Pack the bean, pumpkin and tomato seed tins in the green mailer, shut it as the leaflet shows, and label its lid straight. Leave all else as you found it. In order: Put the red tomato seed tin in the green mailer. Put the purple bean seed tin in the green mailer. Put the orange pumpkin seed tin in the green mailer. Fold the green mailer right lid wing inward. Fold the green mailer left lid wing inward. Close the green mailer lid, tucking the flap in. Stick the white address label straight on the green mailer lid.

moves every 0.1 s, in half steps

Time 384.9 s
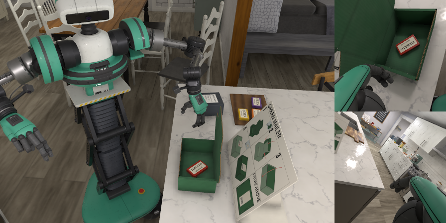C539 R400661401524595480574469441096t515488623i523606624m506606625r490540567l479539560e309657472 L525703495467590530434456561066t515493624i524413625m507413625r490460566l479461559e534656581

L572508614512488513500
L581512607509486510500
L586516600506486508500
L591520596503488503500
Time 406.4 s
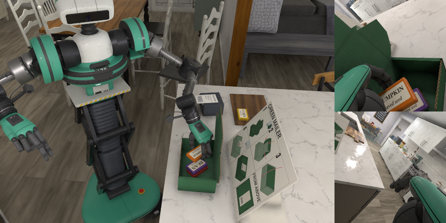C539 R400661401524595480574469441096t515488623i523606624m506606625r490540567l479539560e309657472 L531715452500600500436499577047t515485624i523423625m506423625r490457556l478459551e527675555

L502514501
L502540501
L501558503
L499560502
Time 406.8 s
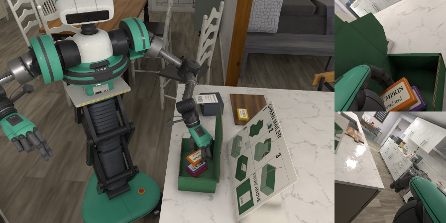C539 R400661401524595480574469441096t515488623i523606624m506606625r490540567l479539560e309657472 L531722452500600501436499577047t514484624i524423626m506422626r490457556l478459551e525677556

L500550500e495510502
L500538500
L502522501t501491499i500504499m500505499
Lt501500500i500501500m500501500
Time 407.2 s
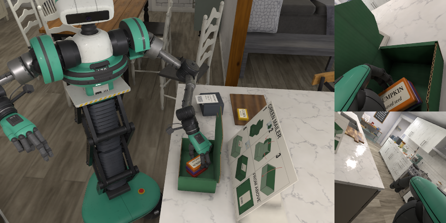C539 R400661401524595480574469441096t515488623i523606624m506606625r490540567l479539560e309657472 L531730452500600500436499577047t514485624i524423626m506422626r490457556l478459551e524679556

Lt500501500i500499500m500499500
Lt500501500i500498500m500498500
Lt500501500i500497500m500497500
Lt500502500i500497500m500497500
Lt500506500i500494500m500494500r500501504l500500502
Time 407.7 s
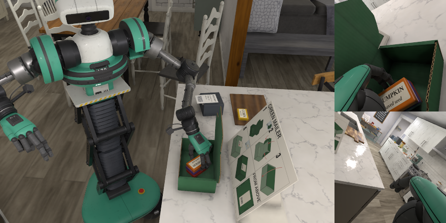C539 R400661401524595480574469441096t515488623i523606624m506606625r490540567l479539560e309657472 L531731452500600500436500577055t514488624i524419626m506418626r490457556l478459551e524679556

Lt500505500l500501503
Lt501503500m500497500r500502507l501502506
Lr500500504l500501503
Lr500499503
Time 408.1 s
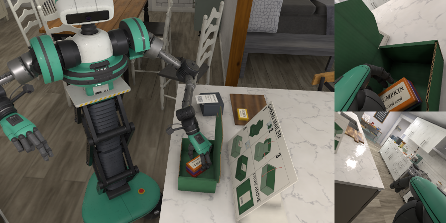C539 R400661401524595480574469441096t515488623i523606624m506606625r490540567l479539560e309657472 L531731452500600500436500577063t515492624i524415625m506414626r490458563l478460556e524679556

Lr500500502l500500502
hold
hold
R508500501505500498500t500505501i501491501m500494500 L500470500r500501501l500500502
R519500500510500495500t500511501i501486501m500489500 L498442499
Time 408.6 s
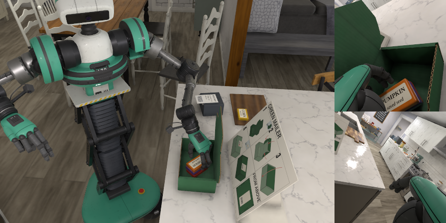C539 R401661401525595483574470440095t515491624i524600625m506603625r490540567l479539560e309657471 L531727452500600500436500577063t515492624i524415625m506414626r490459565l478460559e525679556

R527500501517502493500t500511501i500486500m500488500 L494422494496502499500r500501501l501500501
R531502502520502490500t500513500i500489500m500488500 L484420484494504498500
R535502502523502489500t500512500i500488500m500488500 L470412466487510493500r500500501
R540502499526502488500t500512500i500487500m500488500 L453408447482516490500
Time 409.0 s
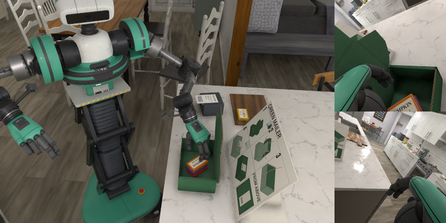C539 R408662402531595496571475434063t515507624i524583625m506587625r490540567l479539560e309644469 L527710447503600494440507580063t515492624i524415625m506414626r490460566l479460559e526675554

R543502498531504485500t500513500i500488500m500488500 L445402438479520488500e499484461
R546504497533504484500t500511500i500488500m500488500 L440400434476520489500e496482456
R549506498533504484500t500510500i500495500m500488500 L442400435476520489500e493482455
R551506499533504484500t500509500i500495500m500495500 L440402436476522489500e489484452
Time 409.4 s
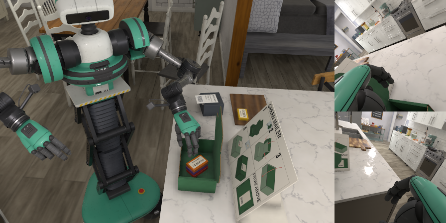C539 R419663403540590517567484427036t515520624i524571625m506572625r490540567l479539560e315622465 L515689433509597477454525585063t515492624i524415625m506414626r490460566l479460559e525672545

R551506501533504484500t500503500m500495500 L442402435474522489500e488482451
R547506500531504483500t500503500 L442404435474520489500
R542504500529504485500t500502499i500498499m500497499r500500499l500500499 L442400435474520489500
R536506500524502487500t501511498i499494499m500495498r500500497l500500498 L442402437476520489500
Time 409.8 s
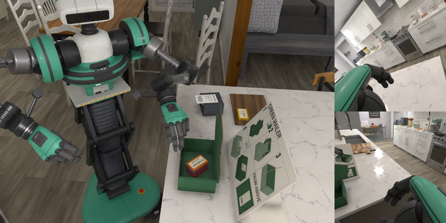C539 R429664404550579535564494423028t515525624i524567625m506568625r490540566l479539559e322618459 L503668418511590459469543585063t515492624i524415625m506414626r490460566l479460559e522668534

R532504501520502490500t500501500i500499500m500499500r500500499l500500499 L447408441476518489500
R525502500518502491500t500506499i500498500m500497500r500501499l500500499 L451418447478516490500
R521502501513502492500t499496501i500504501m500502501r500500501l500500501 L461434459484514492500
R515502501508502494500e508512490 L473452469487510493500
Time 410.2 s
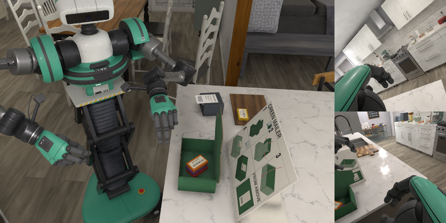C539 R435664404555572543563499422024t515528624i523567625m506567625r490540565l478539559e327618455 L494653407512584446482555581063t515492624i524415625m506414626r490460566l479460559e517663524

R508500503505502498500r500500501 L486474485
hold
hold
hold
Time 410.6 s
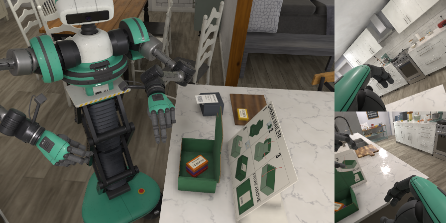C539 R435664405555571544562500422028t515526624i523569626m506568625r490540566l478539559e327620455 L493650406512582444483557580063t515492624i524415625m506414626r490460566l479460559e516662522

hold
B501496506
B503490516
L497500497 B506482528
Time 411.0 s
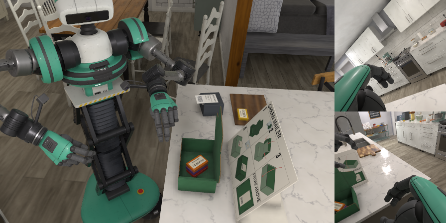C539 R438664404554571545564500424028t515526624i523569626m506568625r490540566l478539559e327620452 L496650407513582444481557580063t515492624i524415625m506414626r490460566l479460559e515662523

Le504494501 B509475539
B512468549
B515463559
B517458567
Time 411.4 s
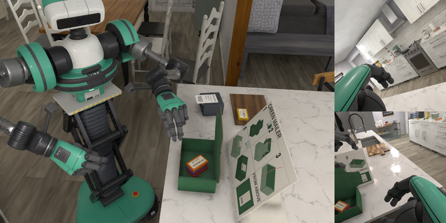C539 R449664397547571553575500434028t515526624i523569626m506568625r490540566l478539559e332620430 L506650408522582447469557576063t515492624i524415625m506414626r490460566l479460559e509661526

B518454574
L503500499 B519451578
B521449581
B521448583
